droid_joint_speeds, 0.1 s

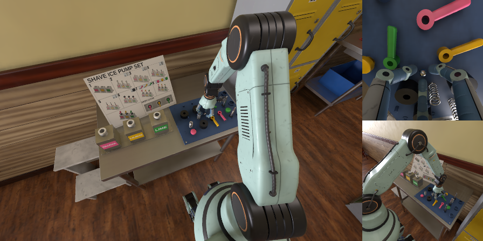R joints 16 37 105 5 30 -153, 456 -135 19, 0 0 -100, -68 73 0, 26, tips 0 -21 146, 18 11 147, -18 10 147. Torso joints 274. Base. Head -21 57. Camera 38 185 703, 51 -20 -84, -36 -93 0

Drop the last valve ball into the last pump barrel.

[0.00, 0.02, -0.01, 0.00, -0.01, 0.00, 0.88, 0.000, 0.000, 0.000, 0.000, 0.000, 0.000, 0.000, 0.000, 0.000, 0.000, 0.000, 0.000, 0.00, 0.00, 0.00]
